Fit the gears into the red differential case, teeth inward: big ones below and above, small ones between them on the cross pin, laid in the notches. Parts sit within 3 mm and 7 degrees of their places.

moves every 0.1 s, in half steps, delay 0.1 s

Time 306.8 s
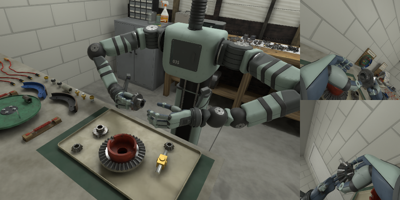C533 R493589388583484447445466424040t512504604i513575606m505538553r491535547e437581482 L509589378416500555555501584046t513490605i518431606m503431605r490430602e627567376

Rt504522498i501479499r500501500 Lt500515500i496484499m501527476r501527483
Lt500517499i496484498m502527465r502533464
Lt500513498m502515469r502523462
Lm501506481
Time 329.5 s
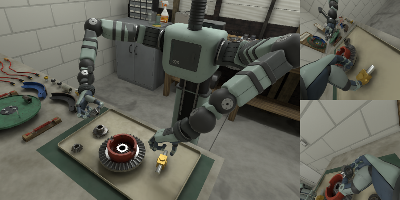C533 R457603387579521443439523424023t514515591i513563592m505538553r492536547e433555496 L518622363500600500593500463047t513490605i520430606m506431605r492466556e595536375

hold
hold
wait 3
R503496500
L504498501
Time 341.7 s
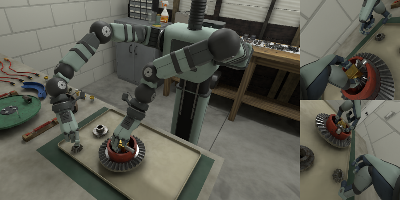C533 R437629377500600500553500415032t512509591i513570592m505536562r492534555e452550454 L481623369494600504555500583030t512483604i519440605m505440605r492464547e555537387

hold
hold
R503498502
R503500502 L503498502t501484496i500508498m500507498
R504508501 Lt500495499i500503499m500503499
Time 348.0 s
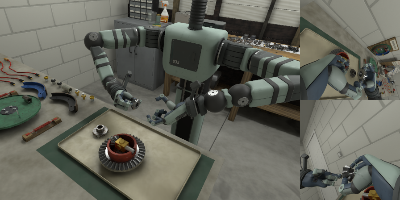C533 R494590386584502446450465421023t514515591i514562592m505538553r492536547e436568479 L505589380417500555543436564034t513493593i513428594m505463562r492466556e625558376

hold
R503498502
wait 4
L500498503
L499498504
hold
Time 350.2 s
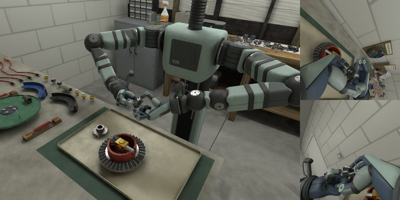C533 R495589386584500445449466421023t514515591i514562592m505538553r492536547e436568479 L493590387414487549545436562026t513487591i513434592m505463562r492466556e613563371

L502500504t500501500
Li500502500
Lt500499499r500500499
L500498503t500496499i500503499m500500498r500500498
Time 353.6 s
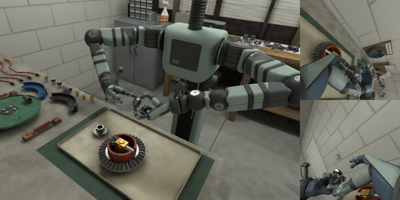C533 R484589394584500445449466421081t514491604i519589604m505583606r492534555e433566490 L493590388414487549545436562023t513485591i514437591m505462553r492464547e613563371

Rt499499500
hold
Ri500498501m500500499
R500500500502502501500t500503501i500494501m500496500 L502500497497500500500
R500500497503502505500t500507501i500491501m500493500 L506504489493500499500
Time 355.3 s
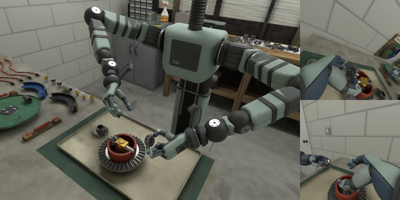C533 R483597383560564452453480414043t513513605i520568605m505568605r492534555e440538483 L505606355418527551545475586023t513485591i514437591m505462553r492464547e619562373

R502508481524506527500r500500501 L505502491493500499500
R502508481524506527500
R502508481524506527500
R502510481524506527500
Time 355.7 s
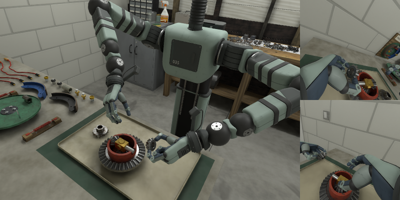C533 R482600379544582463452487413047t513510605i520569605m505569605r492534556e450526473 L506606354418529550545477586023t513485591i514437591m505462553r492464547e619562373

R502510481524506527500
R503510480524506527500
R503512480524506527500
R503512480524506527500
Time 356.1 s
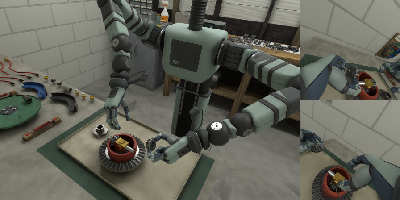C533 R482603374525594478450493414047t513509605i520569605m505569605r492534556e463520461 L506606354418529550545477586023t513485591i514437591m505462553r492464547e619562373

R502512481523506529500 L500498503
R502512481523506529500
R501512483521506525500
R503516487518506519500
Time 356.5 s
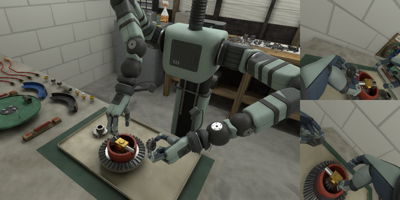C533 R482606370505600494447498415047t513509605i520569605m505569605r492534556e479519450 L506606354418529550545477586023t513485591i514437591m505462553r492464547e619562373

R499520494511504512500
R498522499 Lt501493498m500500499
R498516503502500501500
hold
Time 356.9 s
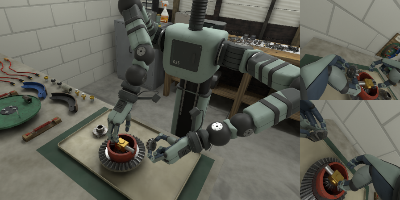C533 R482611369500600500445500416047t513509605i520569605m505569605r492534556e483522446 L506606354418529550545477586023t514485591i514437591m505462553r492464547e619562373

hold
hold
R501508506
R499518507
R499530507499502502500
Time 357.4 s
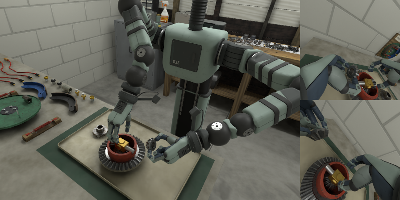C533 R482612369500600500446500416047t513509605i520569605m505569605r492534556e483523445 L506606354418529550545477586022t514485591i514437591m505462552r492464547e619562373

R498536506
R498538506
R499536504t500502500i500498500m500498500
R499528504t500505500i500495500m500495500
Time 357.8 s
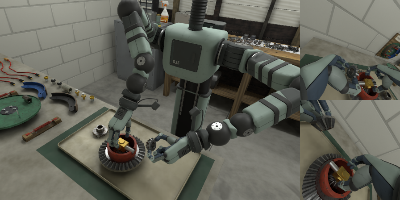C533 R482620370499600500445500417047t513509605i520569605m505569605r492534556e483527442 L506606354418529550545477586022t514485591i514437591m505462552r492464547e619562373

R499518504t500505500m500495500
R500508503t500505500i500495500m500495500
R500502503t500504500i500495500m500495500 L500498503
Rt500504500i500495500m500495500
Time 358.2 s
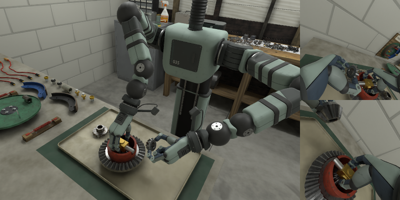C533 R482623370499600500445499417036t513515605i520563605m505563605r492534556e483529441 L506606354418529550545477586022t514485591i514437591m505462552r492464547e619562373

Rt500504500i500494500m500495500
Rt500506499i500497499m500497499r500500499
Rt501514497i499494498m500494497r500500497
Rt502521494i499491497m499491496
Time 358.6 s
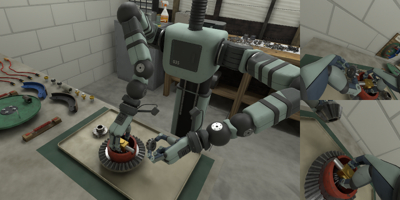C533 R482624370499600500445499417032t513516605i520561605m506561605r492534555e482529441 L506606354418529550545477586022t514485591i514437591m505462552r492464547e619562373

Rt501519495
Rt501520495i499489498m499489497r500500498
Rm500489497r500500498
R498496503r500500498
R496496505
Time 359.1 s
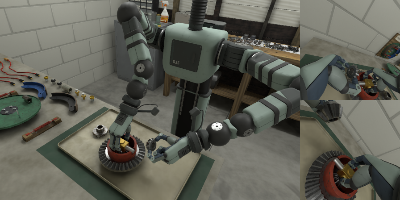C533 R482624370499600500445499417031t513517604i520561605m505561605r492534551e482529441 L506606354418529550545477586022t514485591i514437591m505462552r492464547e619562373

Rr500500498
hold
hold
R496494505497500495500r500501498 L491506511
R496492505493500489500 L482514519
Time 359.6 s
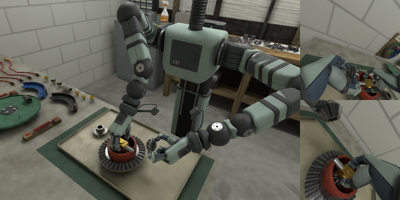C533 R481623370500600500445499417031t513517604i520561605m505561605r492534549e481529442 L506606354418529550545477587022t514485591i514437591m505462552r492464547e619563373

R496486505489500481500e454502519 L469520529
R495484506486500476500 L464520533e468518492
R492484507483498473500t502520495r499501499 L465514528e471518492
R491486508481498472500 L477508520
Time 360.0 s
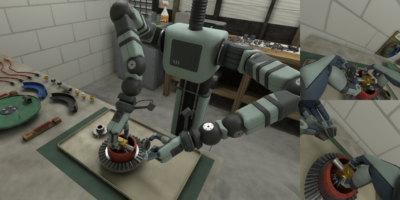C533 R481621370514599491445500417031t513517604i520560605m505561605r492535548e471529448 L500611359418529550545477586022t514485591i514437591m505462552r492464547e613566372

R490486510483500473500 L488502511
R490488510485502478500
R491492508490500484500
R494496508493500489500 L500498503
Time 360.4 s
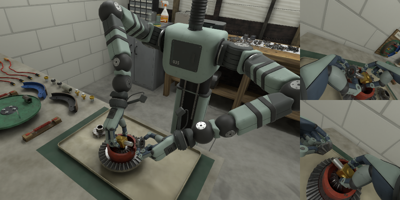C533 R480619371531593480445500416031t514517605i520561605m506560605r491536547e461531454 L497612360418529550545477586022t514485591i514437591m505462552r492464547e612566371

R495498506497500495500
R495498506
hold
hold
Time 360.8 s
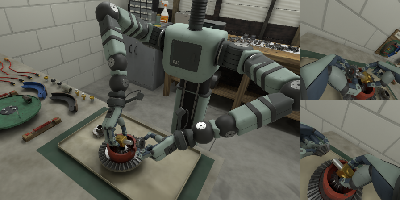C533 R480619371534591477445500416031t514517605i520561605m506560605r491536547e459531455 L497612360418529550545477586022t514485591i514437591m505462552r492464547e612566371

Rt499520495m499490497
hold
L496496505
hold
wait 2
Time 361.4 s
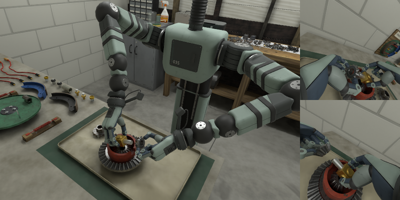C533 R480619371534591477445500416031t514517605i520561605m505560605r491536547e459531455 L497612360418529550545477586022t514485591i514437591m505462552r492464547e612566371

L489500507
L481504511
L477506513500500497500
L478506511
L481506511
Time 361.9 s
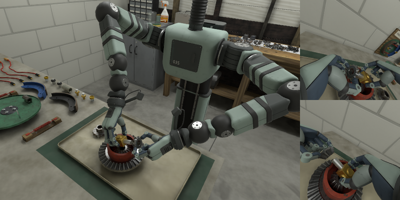C533 R480619371534591477445500416031t514517605i520561605m505560605r491536547e459531455 L494613362419530550545477586022t514485591i514437591m505462552r492464547e608566370

L484506513
L483506515
L482506516
L480508515
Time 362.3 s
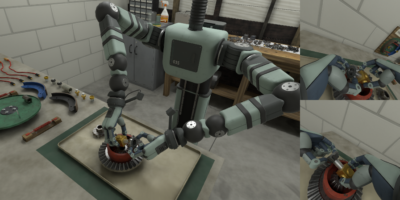C533 R480619371534591477445500416031t514517605i520561605m505560605r491536547e459531455 L490615364419530550545477586022t514485591i514437591m505462552r492464547e604568370

L480508515
L483506515
L486504514
L491502511
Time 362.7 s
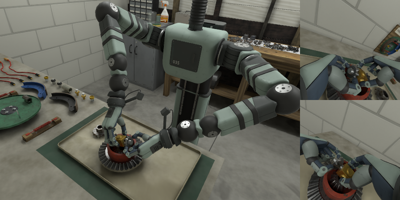C533 R480619371534591477445500416031t514517605i520561605m505560605r491536547e459531455 L487617366419530550545477586022t514485591i514437591m505462552r492464547e601569370

L495500506
Rt498520495m500490497
hold
Lt500495498i501505499
Lt500498500i500502500
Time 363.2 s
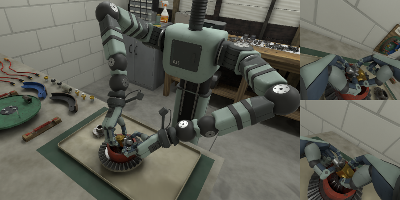C533 R480619371534591477445500416031t513517605i520561605m506560605r491536547e459531455 L486617367419530550545477586022t514485591i514437592m505462552r492464547e600569370

L499498504497502500500t500501500i500499500
hold
Lt500502500i500499500
Lt500502500i500499500
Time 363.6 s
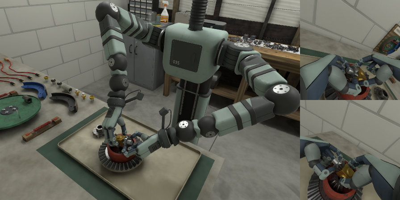C533 R480619371534591478445500416031t513517605i520560605m506560605r491536547e459531455 L486617367419530550545478586024t513486591i514436592m505462552r492464547e600569370

L500498503t500503500i500497500
L510494497t499506501i499492501m500501503r500501502
L519488489t499508505i499490505m500500505r500501504
L531480484i499493504m500500506r500502505
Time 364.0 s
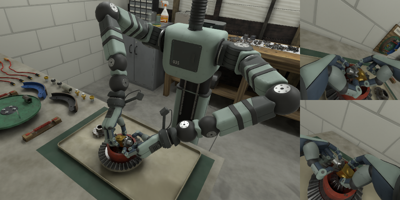C533 R480619371534591478445500416031t513517605i520561605m506560605r491536547e459531455 L488616365419530550545478586033t513492592i513428594m505463555r492465549e602568370

L540476478t500502502i500499501m500500505r500501505
R496498505502500504500 L551472474t500503503i500499503m500500504r500501504
R499498504505498509500 L561472472t500506507i500495507m500501504r500500503
R502498501509498515500 L572468471500500500500t502509509i500491509
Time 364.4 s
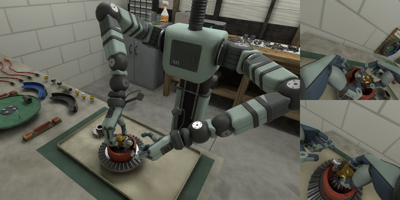C533 R480619371532592479446500416031t513517605i520561605m506560605r491536547e461531454 L498611359419530550545478586041t513497598i512424599m505463561r492466555e613564371

R503500500512498520500 L580464467t501509507i500491506
R504500501514498524500 L583462466t501506503e573490527
R504502501514498524500 L579466468t499503501
R503504500512500520500 L566472476
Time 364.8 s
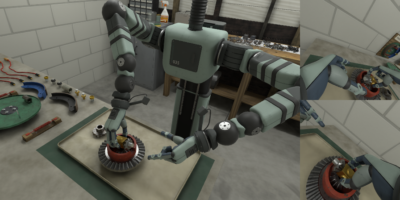C533 R481621370517598489447500415031t512517605i520560605m506561606r491536547e470528449 L515604351419530550545477586055t514507605i512414605m505464562r492466555e628562377

R503506500511500519500 L551476481
R503506500510500516500 L534482486
R503504500509500515500 L522488492
R503504502508500512500 L510494497
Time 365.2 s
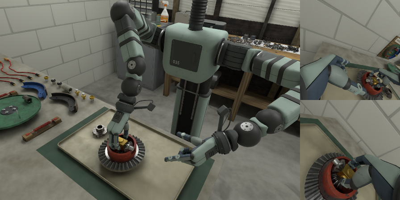C533 R481623370506600497446501416031t512517605i520560605m505560606r491536547e477529444 L524600348419530550545477586055t513507604i512414605m505464562r492466555e634561380

R503502502505498509500 L504496501
hold
Rt501520495
R499496504500500500500
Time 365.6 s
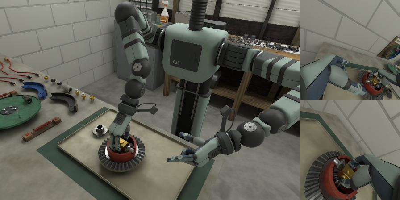C533 R481623370501600500447500415031t512517605i520560605m505560606r491536547e480529442 L524600347419530550545477586055t513507604i512414605m505464562r492466555e634561380

hold
hold
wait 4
R500498503t501515497i499493499m500493498
Rt500504499i500498499m500498499
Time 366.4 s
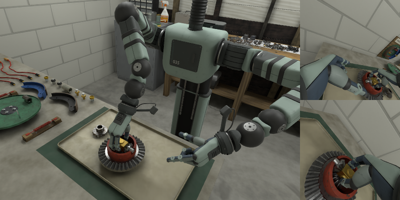C533 R481623370501600500447500415031t512517605i520560605m505560606r491536547e480529442 L524600347419530550545477586055t513507604i512414605m505464562r492466555e634561380

Rt500499500i500501500m500501500
hold
Ri500501500m500501500
Rt500499500i500501500m500501500
R500486503500502500500t500497500i500503500m500503500
R499472504t500498500i500502500r500500501
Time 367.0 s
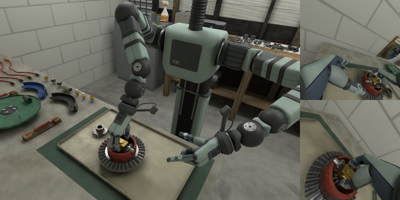C533 R481623370501600500447501415036t512514605i520563605m505563606r491536547e480529442 L524600347419530550545477586055t513507604i512414605m505464562r492466555e634561380

R494456511t500496500i500505500m500505500r500499503
R484448520500502500500t500496500i500505500m500505500r500499504
R464456543500508500500r500499505
R443474565500512500500r501499505
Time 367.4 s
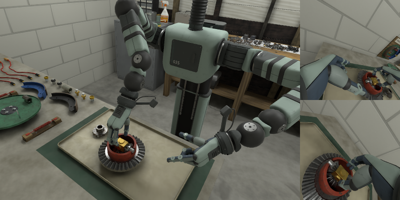C533 R479614373501600500445500416045t512510605i520568605m506568606r491535550e478522448 L524600347419530550545477586055t513507604i512414605m505464562r492466555e634561380

R432490579500514500500
R428500584500514500500r500499503
R428510581500514503500
R435516576500514503500r500500501e453500539
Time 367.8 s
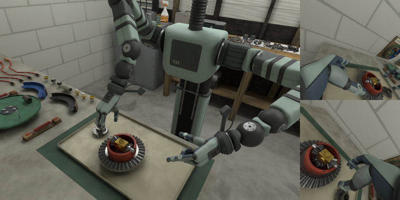C533 R465613389501600499437500422047t512509605i520569605m506569606r492534555e469517459 L524600348419530550545477586055t513507604i512414605m505464562r492466555e634561380

R449524561502510501500
R461530546500508500500
R477530525
R491524511
